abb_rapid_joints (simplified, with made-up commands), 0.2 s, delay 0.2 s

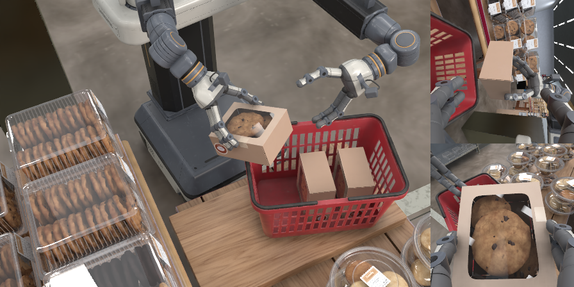R joints 16 92 23 40 -60 35, 636 -199 379, 65 39 -65, 49 -87 -3, 119, tips 0 -70 147, 12 66 147, -12 68 148. L joints 1 87 260 71 -99 70, 693 -48 408, -15 -94 -31, -28 -26 92, 109, tips 0 64 145, 12 -62 147, -12 -62 147. Torso joints 577. Camera 1309 -607 1256, -58 28 -77, 51 86 -7
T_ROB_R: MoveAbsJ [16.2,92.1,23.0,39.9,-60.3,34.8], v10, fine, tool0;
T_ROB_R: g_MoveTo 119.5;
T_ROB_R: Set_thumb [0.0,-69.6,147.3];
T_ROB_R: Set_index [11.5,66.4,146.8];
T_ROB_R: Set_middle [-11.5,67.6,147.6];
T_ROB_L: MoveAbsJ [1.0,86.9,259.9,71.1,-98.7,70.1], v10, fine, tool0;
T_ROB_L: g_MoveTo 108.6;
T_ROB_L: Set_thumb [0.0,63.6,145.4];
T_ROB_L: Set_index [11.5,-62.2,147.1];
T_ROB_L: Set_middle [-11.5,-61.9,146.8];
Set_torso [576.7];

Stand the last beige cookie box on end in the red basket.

T_ROB_R: MoveAbsJ [16.5,91.9,30.0,47.5,-65.7,22.9], v200, fine, tool0;
T_ROB_R: g_MoveTo 105.0;
T_ROB_R: Set_thumb [0.0,-49.1,151.2];
T_ROB_R: Set_index [11.5,44.4,149.8];
T_ROB_R: Set_middle [-11.5,56.3,150.6];
T_ROB_L: MoveAbsJ [1.0,86.7,261.2,71.8,-99.1,70.3], v30, fine, tool0;
T_ROB_L: g_MoveTo 108.7;
T_ROB_L: Set_index [11.5,-62.5,147.0];
T_ROB_L: Set_middle [-11.5,-61.8,146.7];
